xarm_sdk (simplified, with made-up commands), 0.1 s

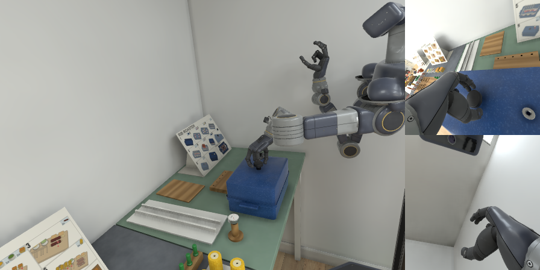R 338 -156 631, 66 13 74, -69 -26 67, 67, tips 15 6 124, 23 88 126, 6 88 125, -10 40 66, -22 39 60. L 511 150 181, 1 0 -100, -77 -64 0, 50, tips 16 -14 125, 24 -80 126, 6 -80 126, -10 -40 66, -21 -39 59. Base. Camera 186 1110 694, 50 -80 -33, -86 -49 -13
right.set_servo_cartesian([337.6, -155.6, 630.6, 42.2, -4.7, 106.6])
right.set_gripper_position(596)
right.move_thumb(14.7, 5.6, 124.1)
right.move_index(23.4, 87.7, 125.8)
right.move_middle(6.4, 88.1, 125.2)
right.move_ring(-10.0, 40.0, 66.0)
right.move_little(-21.6, 39.1, 59.7)
left.set_servo_cartesian([511.5, 150.2, 181.1, -179.9, -0.3, -50.2])
left.set_gripper_position(447)
left.move_thumb(15.6, -14.1, 124.5)
left.move_index(23.6, -79.5, 125.7)
left.move_middle(5.7, -79.6, 125.9)
left.move_ring(-9.7, -39.7, 65.6)
left.move_little(-21.4, -38.6, 59.0)
base.move(0.0, 0.0, 0.0)

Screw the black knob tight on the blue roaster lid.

right.set_servo_cartesian([336.3, -154.2, 630.9, 42.1, -4.6, 106.6])
right.set_gripper_position(594)
right.move_thumb(14.7, 5.5, 124.0)
right.move_index(23.5, 87.0, 125.7)
right.move_ring(-10.0, 40.5, 66.0)
right.move_little(-21.2, 39.1, 60.0)
left.set_servo_cartesian([509.9, 151.2, 180.9, -179.9, 0.2, -49.7])
left.set_gripper_position(450)
left.move_thumb(15.4, -14.3, 124.5)
left.move_index(23.6, -79.7, 125.7)
left.move_middle(5.7, -79.7, 125.9)
left.move_ring(-9.7, -39.4, 65.2)
left.move_little(-21.0, -38.4, 58.7)
base.move(0.1, -0.2, 0.0)
